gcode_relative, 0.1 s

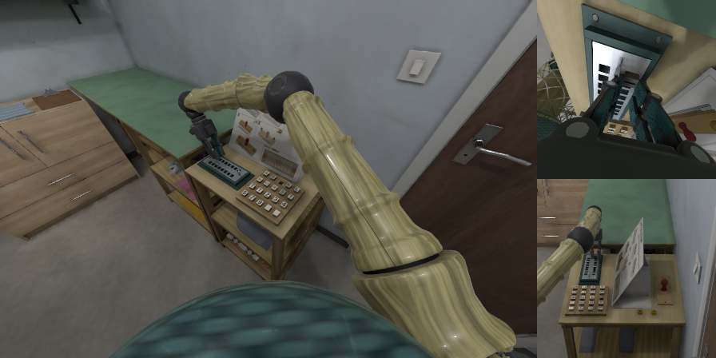R 811 173 55, -28 -32 -91, 74 -67 1, 21. Head -5 46. Camera 131 -7 562, 70 -6 -71, -8 -100 0

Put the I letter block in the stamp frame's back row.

G91 G1 X0.0 Y0.0 Z0.0 A0.0 B0.0 C0.0 S31.2
